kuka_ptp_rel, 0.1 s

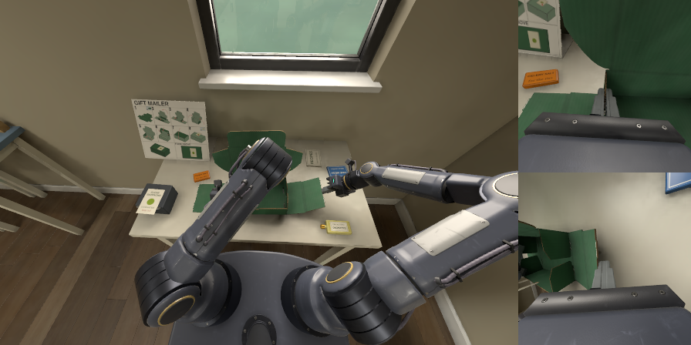R joints 50 43 33 105 -14 35 -16, 452 -250 66, 15 52 -84, 7 -86 -51, 0. L joints -45 79 -45 136 8 -72 35, 464 159 67, 88 -2 -47, 0 -100 3, 2. Torso joints 525. Base. Head 3 54. Camera 45 2 750, 59 4 -81, 6 -100 0

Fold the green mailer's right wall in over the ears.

R: PTP_REL {A1 0.49, A2 -0.29, A3 1.55, A4 0.22, A5 1.52, A6 0.74, A7 -0.17}
R: GRIP(40.0)
L: PTP_REL {A1 -0.25, A2 0.04, A3 0.06, A4 -0.04, A5 0.35, A6 0.28, A7 -0.34}
L: GRIP(0.4)
